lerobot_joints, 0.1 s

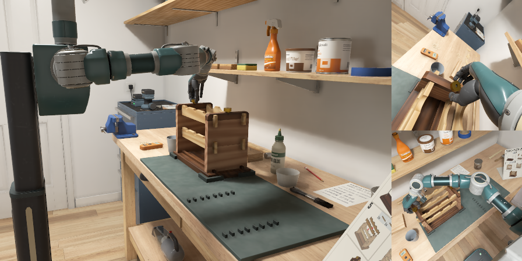R joints 95 4 -89 58 113 -62 -35, 600 186 279, 0 0 -100, 8 100 0, 34, tips 15 22 124, 21 71 126, 4 71 125, -13 71 122, -28 74 109. Torso joints 807. Base. Camera -14 -1171 448, 41 89 -21, 91 -41 1
{"j1.pos": 94.7, "j2.pos": 3.6, "j3.pos": -89.2, "j4.pos": 58.2, "j5.pos": 113.4, "j6.pos": -62.0, "j7.pos": -35.4, "grip.pos": 35, "thumb_x.pos": 14.9, "thumb_y.pos": 22.4, "thumb_z.pos": 124.4, "index_x.pos": 20.8, "index_y.pos": 71.2, "index_z.pos": 125.5, "middle_x.pos": 3.7, "middle_y.pos": 70.9, "middle_z.pos": 125.2, "ring_x.pos": -12.5, "ring_y.pos": 71.4, "ring_z.pos": 121.6, "little_x.pos": -27.8, "little_y.pos": 73.8, "little_z.pos": 109.4, "t1.pos": 806.7, "forward.pos": 0.0, "left.pos": 0.0, "turn_left.pos": 0.0}

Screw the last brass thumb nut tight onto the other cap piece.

{"j1.pos": 94.7, "j2.pos": 3.5, "j3.pos": -89.1, "j4.pos": 57.9, "j5.pos": 113.4, "j6.pos": -62.1, "j7.pos": -35.6, "grip.pos": 32, "thumb_x.pos": 15.0, "thumb_y.pos": 25.5, "thumb_z.pos": 124.4, "index_x.pos": 20.8, "index_y.pos": 68.4, "index_z.pos": 125.5, "middle_x.pos": 3.7, "middle_y.pos": 68.0, "middle_z.pos": 125.3, "ring_x.pos": -12.5, "ring_y.pos": 68.5, "ring_z.pos": 121.6, "little_x.pos": -27.8, "little_y.pos": 71.4, "little_z.pos": 109.4, "t1.pos": 806.7, "forward.pos": 0.0, "left.pos": 0.0, "turn_left.pos": 0.0}
